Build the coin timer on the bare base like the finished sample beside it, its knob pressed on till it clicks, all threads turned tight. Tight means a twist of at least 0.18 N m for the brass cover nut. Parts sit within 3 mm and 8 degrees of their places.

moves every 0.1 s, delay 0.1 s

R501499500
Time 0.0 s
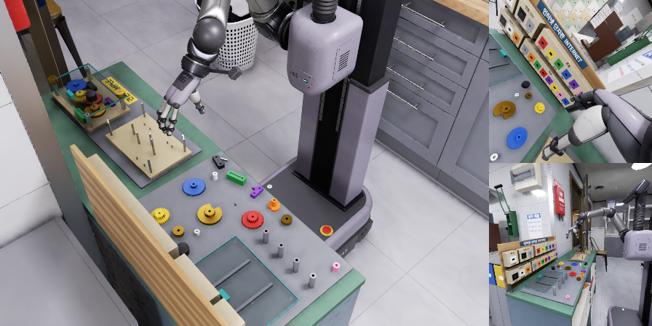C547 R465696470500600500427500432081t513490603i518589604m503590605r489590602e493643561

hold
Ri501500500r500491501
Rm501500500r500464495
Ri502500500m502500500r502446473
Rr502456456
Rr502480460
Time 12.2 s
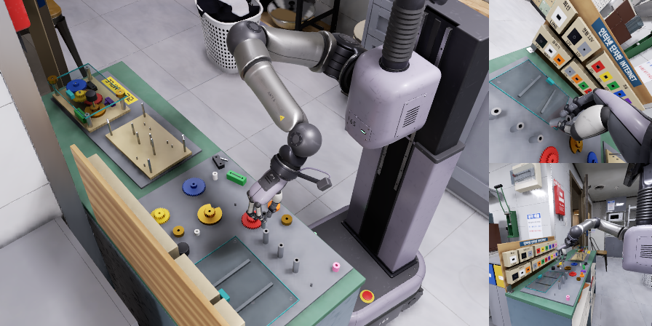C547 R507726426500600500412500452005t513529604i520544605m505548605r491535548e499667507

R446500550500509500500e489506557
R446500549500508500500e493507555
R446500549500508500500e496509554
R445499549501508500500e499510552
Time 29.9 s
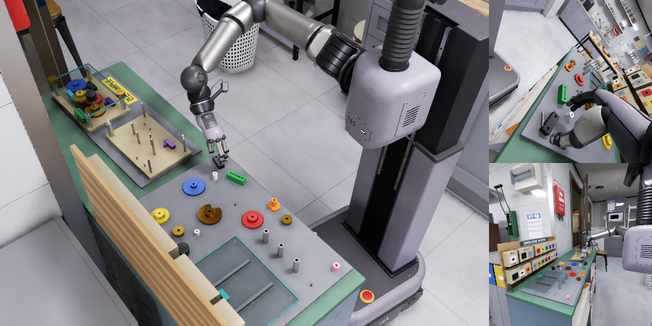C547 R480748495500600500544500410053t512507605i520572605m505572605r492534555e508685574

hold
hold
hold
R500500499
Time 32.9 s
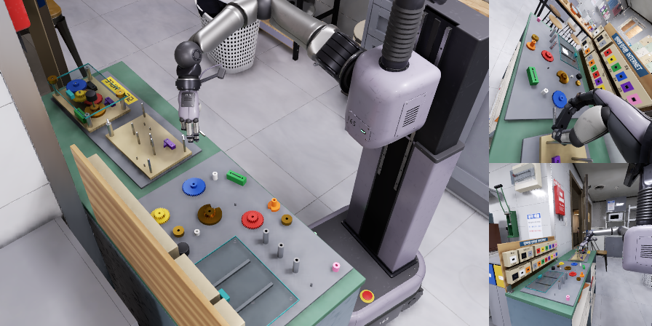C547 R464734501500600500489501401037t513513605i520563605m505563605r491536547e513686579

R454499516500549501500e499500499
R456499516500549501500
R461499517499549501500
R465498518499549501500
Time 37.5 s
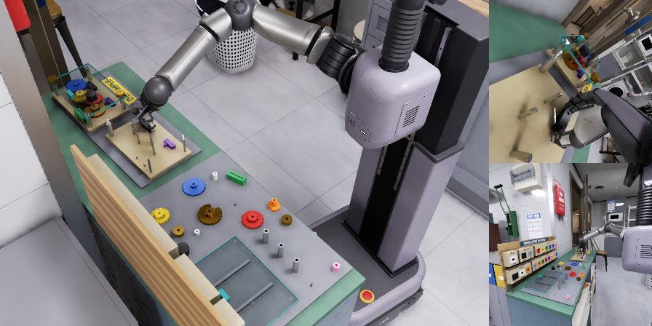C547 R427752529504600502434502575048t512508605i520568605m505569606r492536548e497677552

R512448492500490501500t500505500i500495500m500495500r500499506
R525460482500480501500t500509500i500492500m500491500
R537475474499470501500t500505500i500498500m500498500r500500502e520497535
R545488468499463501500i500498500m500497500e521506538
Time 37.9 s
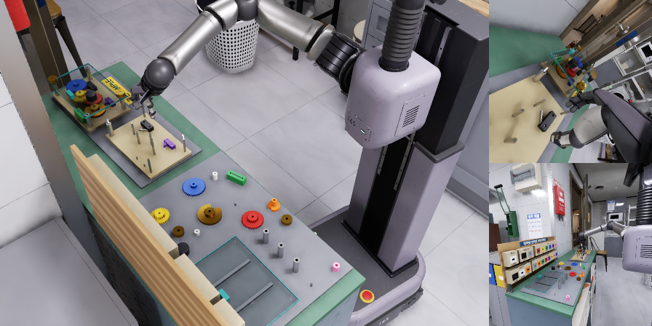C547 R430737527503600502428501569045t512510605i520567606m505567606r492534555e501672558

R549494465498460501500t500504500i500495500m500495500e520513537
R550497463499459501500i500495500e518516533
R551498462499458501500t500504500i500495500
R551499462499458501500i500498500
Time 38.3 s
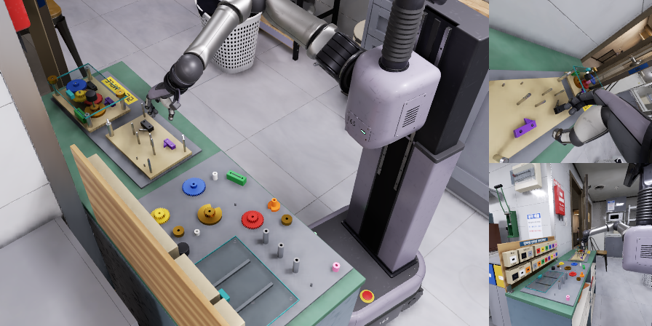C547 R444734516501600502406501534035t512515605i520563606m505562606r492534555e508675569

R551499463498458500500t501507499i500496499m500496499r500500499
R550499463498458500500t500502500i500498500m500498500r500499500
R550499463499458500500i501500500m501500500r500500501
R550500463499458500500i500501500m500502500r500500501
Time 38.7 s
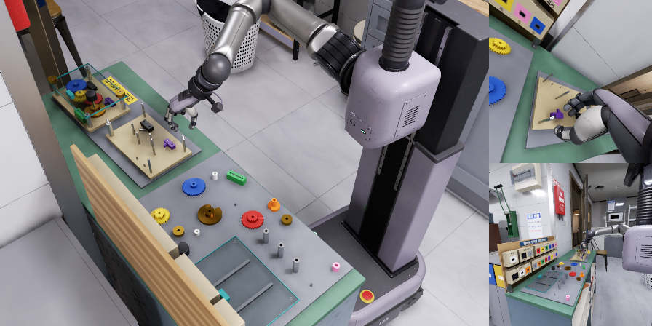C547 R459734504500600501401500489026t513520604i520559605m505559605r492534555e512680577

R550500463500458500500
R550502463500458499500
R549506464500459499500
R545516467500463499500
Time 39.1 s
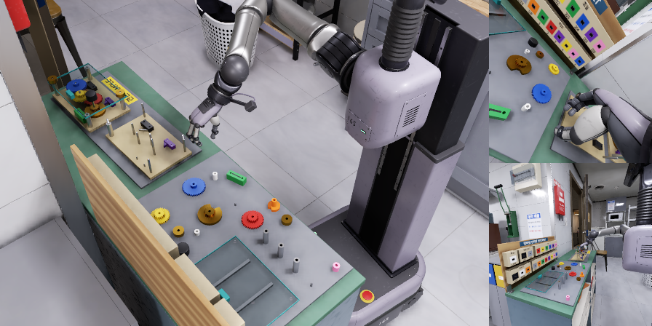C547 R477734491500600501420500441029t513518605i520560605m505560605r492534556e513682578

R538527472499468500500
R528537480499477500500
R518541487499485499500
R510533493500492499500
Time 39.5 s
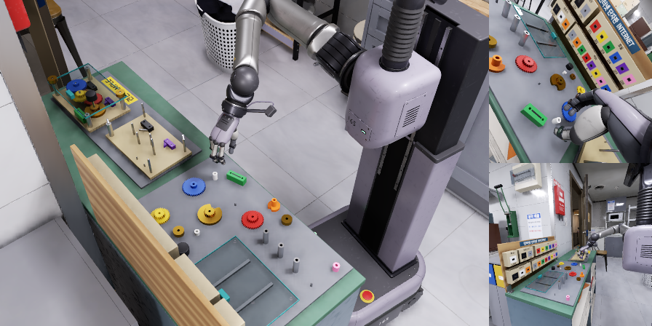C547 R487741483499600500442500419029t513518605i520560605m505561605r492534556e510680575

R505521497
hold
hold
hold
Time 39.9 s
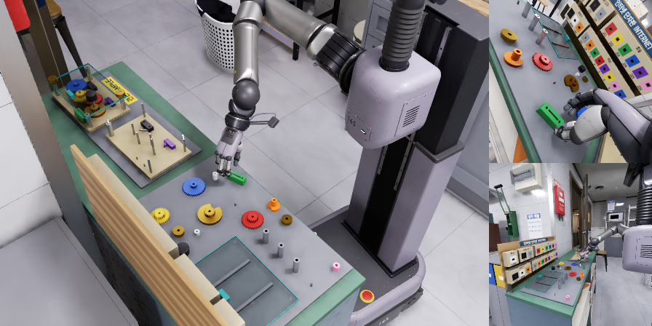C547 R490750482500600500447500415029t513518605i520560605m505561605r492534556e508680572

R500500499
hold
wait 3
R501506499
R501512499t500505500i500497500m500496500
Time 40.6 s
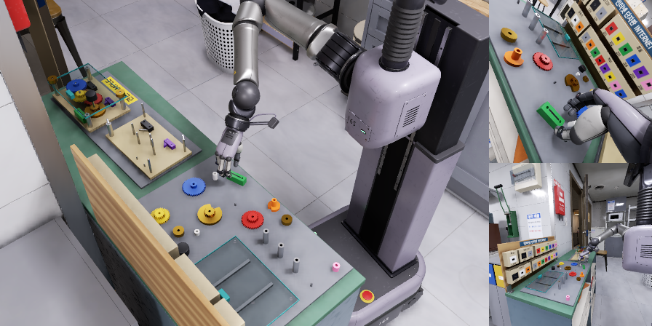C547 R490750482500600500447500415029t513518605i520560605m505561605r492534556e508680572

R501513499t500506500i500496500m500495500
R501511500t500506500i500496500m500495500
R500506500t500505500i500496500m500495500
Rt500505500i500496500m500495500
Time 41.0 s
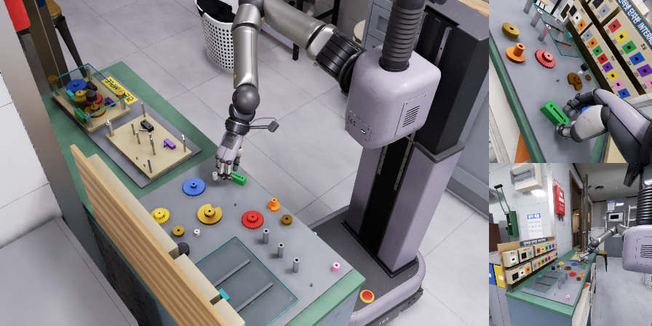C547 R490754482500600500447500415020t513523605i520556605m505556605r492534556e507680570

Rt500505500i500496500m500495500
Rt500500499m501500500
R501500499t500506498m500498499r500500499
Rt501512496i499496498m500495497r500500497
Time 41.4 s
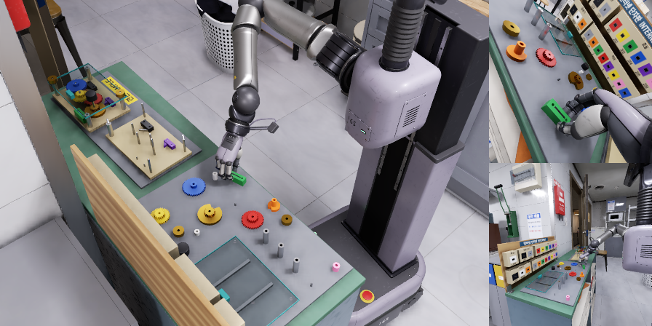C547 R490754482500600500447500415015t513525605i520553605m505553606r492534556e506681570

Rt501516495i499495498m499493497
hold
R501497499i499494498r500500498
R500492500r500500498
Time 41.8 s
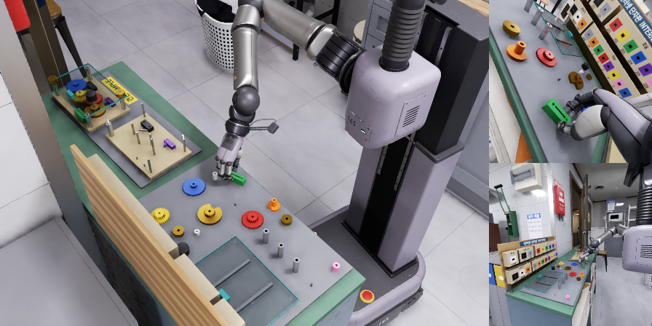C547 R490754482500600500447500415013t513527604i520553605m505553605r492534553e506681570

R499477500r500500498
R498462500e511497513
R491450501500501501500r500500498
R483448503500502501500
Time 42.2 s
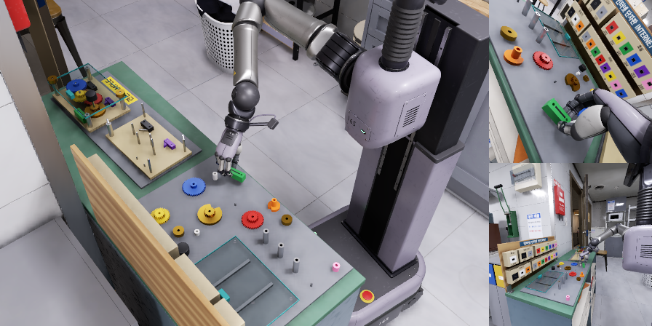C547 R489749482500600500447500415013t513527604i520553605m505553605r492534551e508680572

R468455507500504500500
R454465510500505500500r500501498
R443478512500507500500
R436488513500508500500
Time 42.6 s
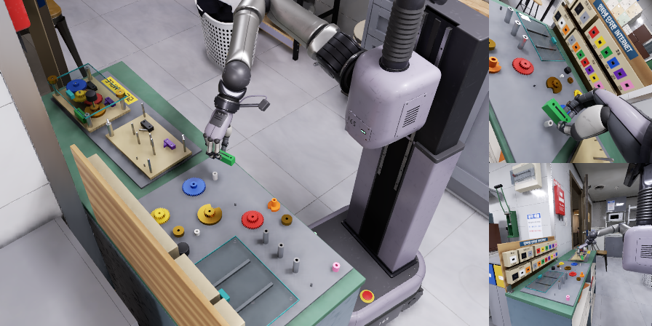C547 R481735484500600500444500417013t513527604i520553605m505553605r492534549e511678575

R433495513500509500500
R431498514500509500500r500501499
R431499514500509500500
R431500515500509501500
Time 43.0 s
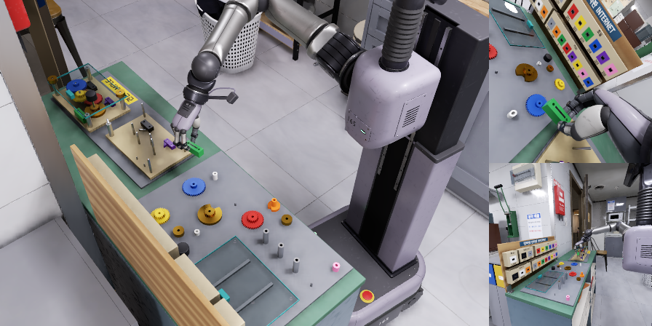C547 R457732489501600500436501423013t513527604i520553605m505553605r492535547e508675570

R433502514500509501500
R435505514500508501500
R442515512500507501500
R452526510500506501500
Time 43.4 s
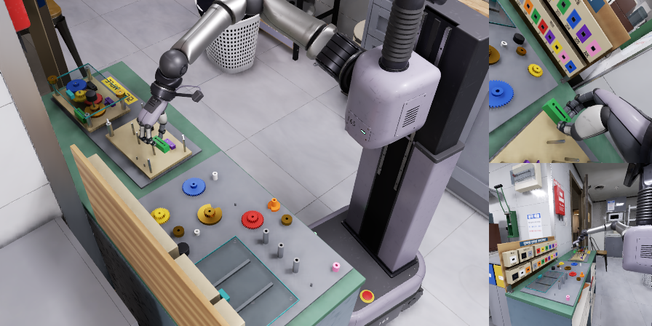C547 R439732493501600500430501429013t513527604i520553605m505553605r492536547e504673563

R466537507500505501500e484519480
R480540504
R490533502
R497520501
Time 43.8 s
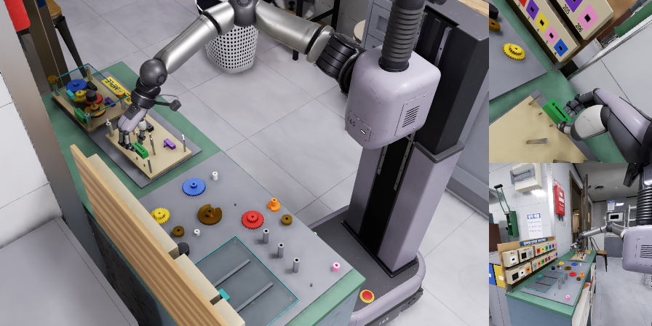C547 R426742496501600500426501433013t513527604i520553605m505553605r492536547e498678556

R500509500
hold
hold
hold
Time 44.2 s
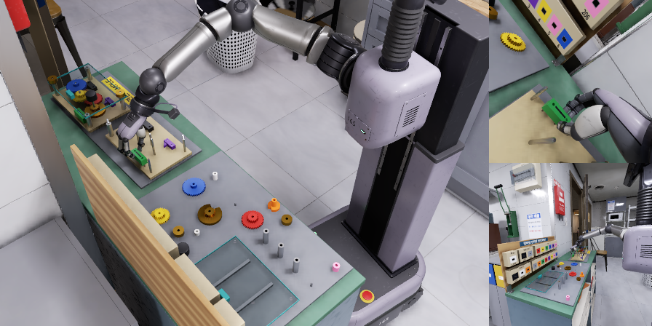C547 R425748496500600500426500433013t513527604i520553605m505553605r492536547e497680555

hold
R501500500500499500500
R501501500500498501500
R501502501
R501502500
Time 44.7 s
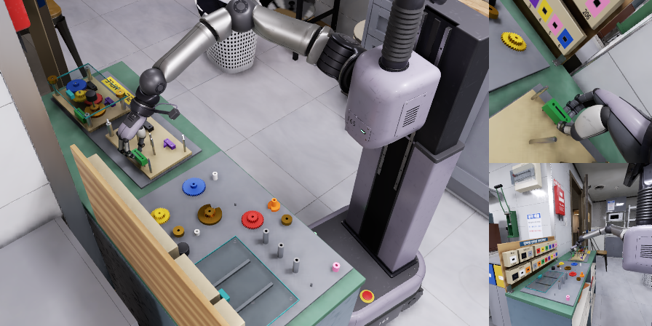C547 R425748496500600500426500432013t513527604i520553605m505553605r492536547e497681555

R502503500
R502504499
R501505500
R501506500
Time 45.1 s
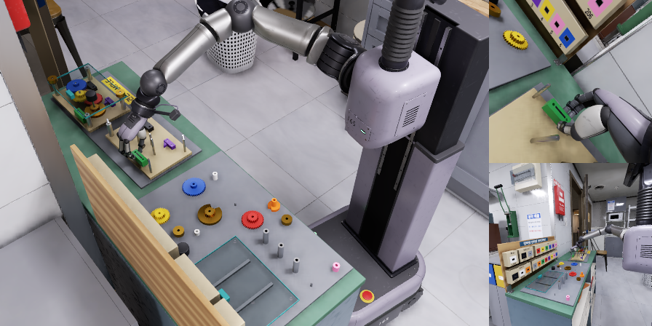C547 R425749496499600500427499432013t513527604i520553605m505553605r492536547e497681555

R501506500
R501504499
R501502499
hold
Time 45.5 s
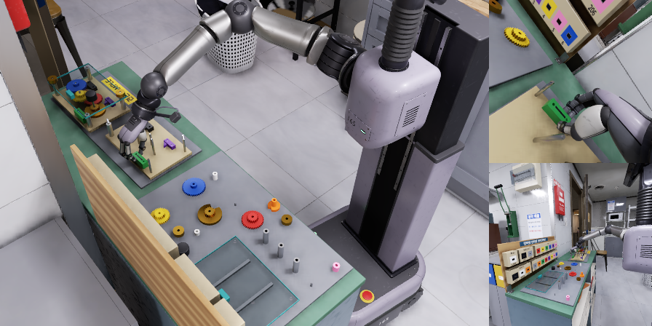C547 R425751497499600500427500432013t513527604i520553605m505553605r492536547e497682555

R501500500
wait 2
Rt500507498i500497499m500496499
R501499500t500499500i500499500m500499500
Rt500498500i500501500m500501500
Rt500497500i500503500m500503500
R501498499t500497500i500504500m500504500
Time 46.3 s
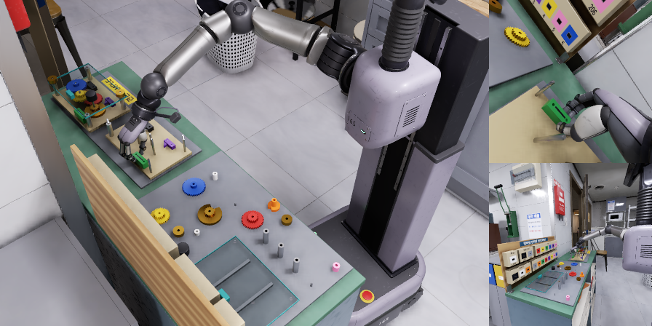C547 R425751497499600500427499432017t513525604i520554605m505554605r492536547e497682555

R501494499t500494500i500506500m500506500r500499502
R501478499i500503500m500504500r500499504
R502461498t500501500i500500501m500499500r500498508
R508453490500499500500t501508499i500497500m500496499r500499506
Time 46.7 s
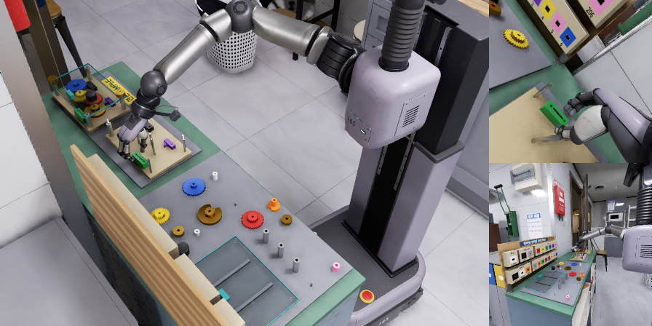C547 R425748496499600500427499432027t512520604i520559605m505559605r492535550e497681555

R517455479500498500500t500503500i500498500m500497500r500500504
R528468464500497500500t500503499i500498499e504482496
R537482452500495500500t500507498i500496499m500497499r500500499
R544492443500495499500t500501500i500499500m500499500r500500501
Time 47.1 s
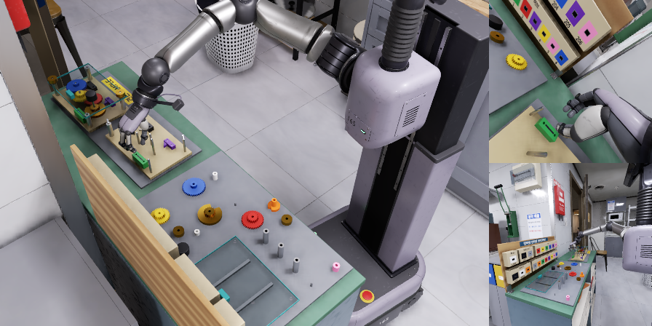C547 R430736489499600500428499430019t513525604i520556605m505556605r492534555e499675556

R547497440500494500500t500504499i500498500m500497499r500500499
R548499439500494500500t500495502i500501501m500501501r500500501e498479469
R548499439500494500500t500495501e498481465
R548499439500494500500e498483461
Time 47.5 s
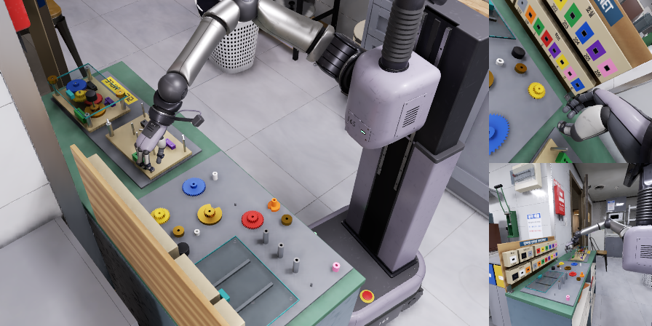C547 R444735471499600500433500426016t513526604i520555605m505554605r492534555e499668548

R547500438500494500500t500498500
R547503439500494500500
R545508442500494499500
R540519449500495499500e501496454
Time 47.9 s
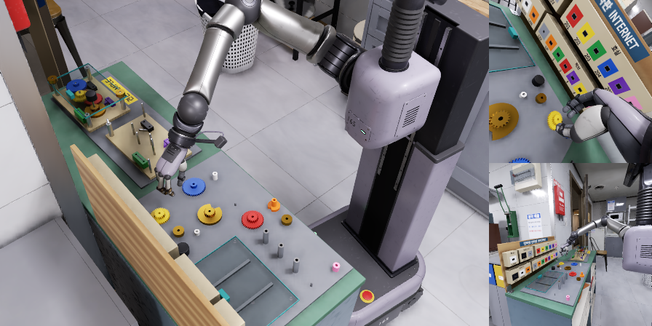C547 R458735451500600500438500422020t513523604i520556606m505555605r492534555e498663535

R533530458500496500500e499505457
R524541471e497512463
R515545482499498500500e496516470
R508536491
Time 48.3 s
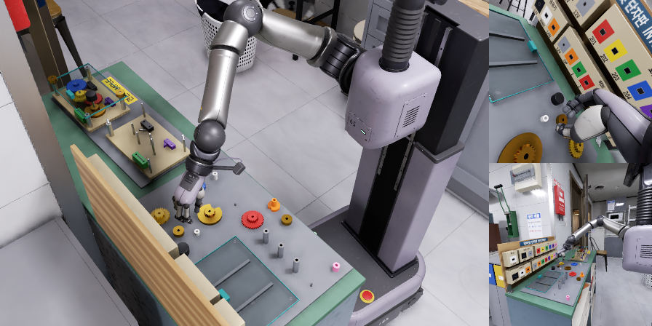C547 R468745438500600501441500419020t513523604i520556606m505555605r492534555e498663521

R504522496
hold
hold
hold
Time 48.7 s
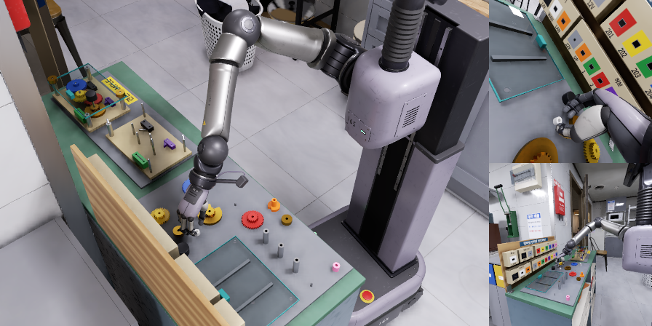C547 R469752437500600500442500419020t513523604i520556606m505555605r492534555e497666516

hold
R501506500
R501511500t500504500i500495500m500495500
R501513500t500505500i500494500
R501510500i500494500m500494500
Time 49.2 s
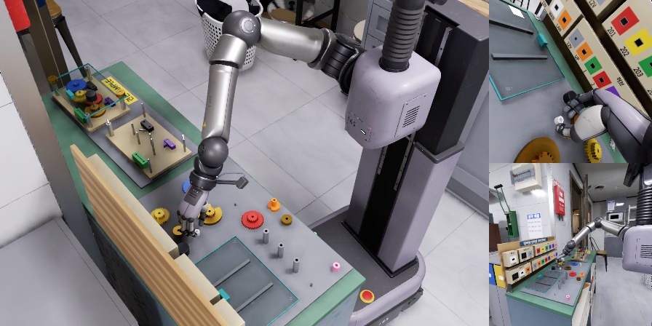C547 R469754437500600500442500419018t513524604i520555606m505554606r492534555e497667516

R501506500t500504500i500494500m500494500
Rt500504500i500494500m500494500
Rt500504500i500494499m500494499
Rt500502499i500498499m500499499
